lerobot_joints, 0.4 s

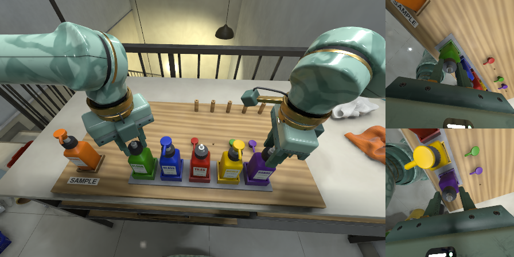R joints 112 48 -90 133 -117 111 -30, 382 -171 151, 1 -1 -100, 98 -19 1, 44. L joints 114 43 -93 129 135 -108 -21, 389 149 153, 0 1 -100, 61 -79 -1, 30. Torso joints 235. Base. Head 2 50. Camera 188 3 464, 64 2 -77, 4 -100 0
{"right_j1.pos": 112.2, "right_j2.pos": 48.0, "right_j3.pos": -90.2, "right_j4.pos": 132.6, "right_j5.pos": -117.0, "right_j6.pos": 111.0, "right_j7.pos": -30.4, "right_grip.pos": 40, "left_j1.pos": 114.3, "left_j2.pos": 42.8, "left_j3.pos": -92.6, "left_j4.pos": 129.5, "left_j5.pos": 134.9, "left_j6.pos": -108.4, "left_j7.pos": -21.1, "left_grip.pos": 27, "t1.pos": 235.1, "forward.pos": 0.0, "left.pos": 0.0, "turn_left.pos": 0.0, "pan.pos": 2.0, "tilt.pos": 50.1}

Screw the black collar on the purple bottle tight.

{"right_j1.pos": 117.2, "right_j2.pos": 47.9, "right_j3.pos": -95.8, "right_j4.pos": 132.6, "right_j5.pos": -113.1, "right_j6.pos": 105.8, "right_j7.pos": -83.0, "right_grip.pos": 40, "left_j1.pos": 104.8, "left_j2.pos": 43.0, "left_j3.pos": -82.5, "left_j4.pos": 129.9, "left_j5.pos": 137.0, "left_j6.pos": -118.2, "left_j7.pos": -68.4, "left_grip.pos": 18, "t1.pos": 235.1, "forward.pos": 0.1, "left.pos": -0.2, "turn_left.pos": 0.0, "pan.pos": 2.0, "tilt.pos": 50.1}
